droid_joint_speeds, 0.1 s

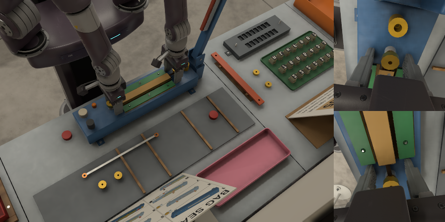R joints -29 14 41 107 -1 18 -60, 326 -44 66, 0 -1 -100, 100 0 0, 52. L joints 3 8 44 115 0 13 88, 324 201 66, 0 0 -100, 100 0 0, 52. Torso joints 682. Base. Camera 868 -244 973, -40 32 -86, 56 83 5

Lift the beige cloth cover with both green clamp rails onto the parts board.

[-0.07, 0.04, -0.02, -0.05, 0.01, 0.03, 0.07, 0.45, -0.09, -0.01, 0.00, 0.02, -0.01, -0.01, 0.10, 0.45, 0.000, 0.000, 0.000, 0.00]
